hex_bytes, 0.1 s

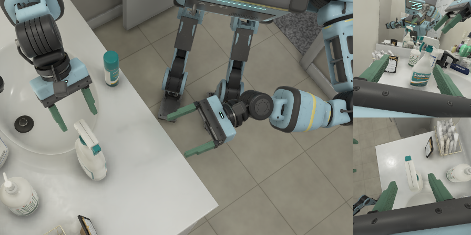R -124 952 397, 30 85 -44, -82 0 -57, 64. L 113 1032 394, -91 0 -42, -42 1 91, 91. Camera 1262, 9 92 39, 100 -10 0

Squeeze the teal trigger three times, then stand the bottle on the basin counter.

7EF7F78488008008006A68008008008008008002C3
